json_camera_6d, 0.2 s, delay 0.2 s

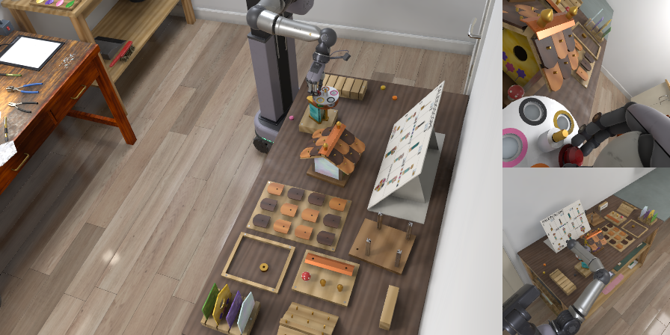R 249 -288 1946, 13 62 77, -60 67 -44, 17, tips 12 23 104, 20 52 105, 5 53 106, -9 36 47. Base. Camera 1527, -13 -63 -77
{"arm": {"position": [0.249, -0.288, 1.946], "rotation": [0.791, 0.403, -0.460, -0.598, 0.669, -0.441], "gripper": 0.017, "thumb": [0.012, 0.023, 0.104], "index": [0.020, 0.052, 0.105], "middle": [0.005, 0.053, 0.106], "ring": [-0.009, 0.036, 0.047]}, "base": [0.000, 0.000, 0.000]}

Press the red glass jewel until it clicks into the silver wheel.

{"arm": {"position": [0.240, -0.290, 1.930], "rotation": [0.791, 0.403, -0.460, -0.598, 0.669, -0.441], "gripper": 0.027, "thumb": [0.012, 0.019, 0.104], "index": [0.020, 0.058, 0.105], "middle": [0.005, 0.060, 0.106], "ring": [-0.009, 0.035, 0.051]}, "base": [0.000, 0.000, 0.000]}
